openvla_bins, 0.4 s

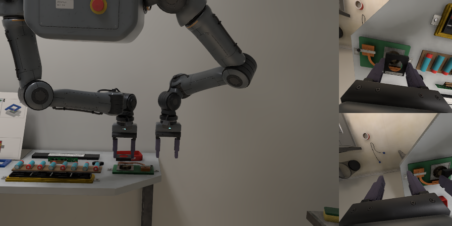R -10 160 1564, -5 99 14, -100 -3 -9, 61. L -179 164 1591, -5 99 14, -100 -4 -8, 57. Base. Camera 460, 5 -99 -14

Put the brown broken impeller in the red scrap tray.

60 126 138 128 128 128 165 61 115 130 128 128 128 129 128 128 128
